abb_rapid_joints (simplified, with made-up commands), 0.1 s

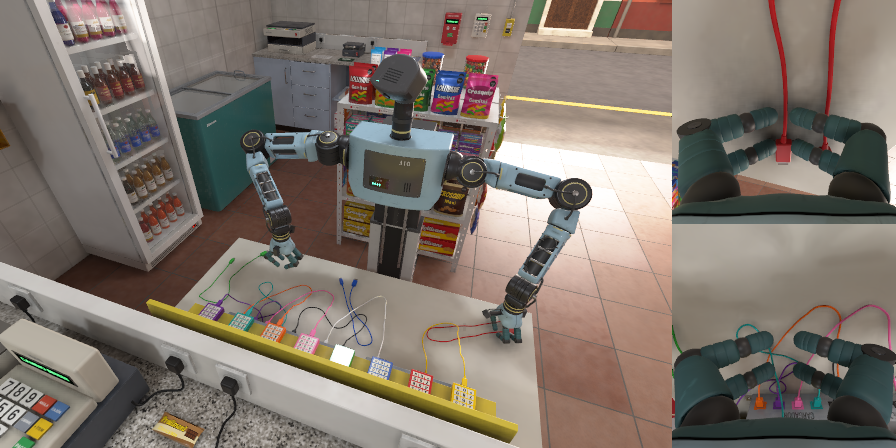R joints 72 87 -104 130 67 -67 -43, 313 -322 101, 0 0 -100, -1 100 0, 17, tips 19 -17 109, 19 16 109, -19 17 109, -19 -17 109. L joints 26 92 -81 109 67 -38 53, 255 448 -8, 1 0 -100, -91 -41 -1, 9, tips 19 12 109, 19 -13 109, -19 -15 109, -19 15 109. Torso joints 783. Base. Camera 1134 184 1013, -75 -28 -61, -35 94 0
T_ROB_R: MoveAbsJ [72.2,86.7,-104.2,129.8,67.5,-66.6,-42.8], v10, fine, tool0;
T_ROB_R: g_MoveTo 16.7;
T_ROB_R: Set_thumb [18.6,-16.7,109.2];
T_ROB_R: Set_index [18.6,16.2,108.7];
T_ROB_R: Set_middle [-18.6,16.7,109.4];
T_ROB_R: Set_ring [-18.6,-17.0,109.3];
T_ROB_L: MoveAbsJ [26.3,91.9,-81.1,109.1,67.0,-38.4,52.6], v10, fine, tool0;
T_ROB_L: g_MoveTo 9.4;
T_ROB_L: Set_thumb [18.6,12.3,108.7];
T_ROB_L: Set_index [18.6,-13.3,108.7];
T_ROB_L: Set_middle [-18.6,-15.1,108.8];
T_ROB_L: Set_ring [-18.6,14.7,108.6];
Set_torso [783.0];
Set_base [0.0,0.0,0.0];

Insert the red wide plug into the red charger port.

T_ROB_R: MoveAbsJ [71.6,86.1,-104.5,129.3,67.0,-66.0,-42.5], v50, fine, tool0;
T_ROB_R: g_MoveTo 16.6;
T_ROB_R: Set_index [18.6,16.1,108.8];
T_ROB_R: Set_middle [-18.6,16.7,109.5];
T_ROB_R: Set_ring [-18.6,-16.9,109.4];
T_ROB_L: MoveAbsJ [26.2,91.3,-81.2,108.4,67.1,-38.1,52.3], v30, fine, tool0;
T_ROB_L: g_MoveTo 1.0;
T_ROB_L: Set_thumb [18.6,7.3,108.6];
T_ROB_L: Set_index [18.6,-8.3,108.7];
T_ROB_L: Set_middle [-18.6,-16.8,109.3];
T_ROB_L: Set_ring [-18.6,16.4,109.2];
